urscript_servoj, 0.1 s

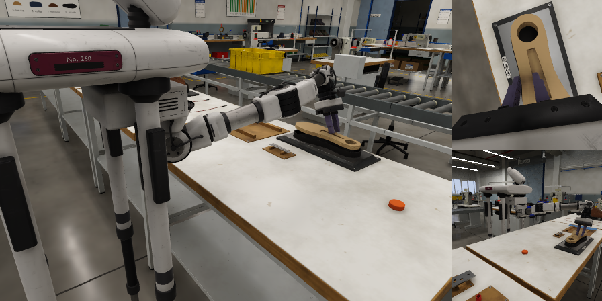R joints 25 106 -97 50 83 -106 -66, 903 -92 931, -3 -43 -90, -100 7 0, 24. Torso joints 520. Base. Camera -129 -740 1320, 56 73 -39, 80 -60 2
servoj([0.4302, 1.8416, -1.6964, 0.8645, 1.4504, -1.8576, -1.1459])
rq_move(198)
set_torso([0.520])
set_base([0.000, 0.000, 0.0000])

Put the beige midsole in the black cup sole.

servoj([0.4366, 1.8263, -1.6968, 0.8771, 1.4410, -1.8443, -1.1367])
rq_move(254)
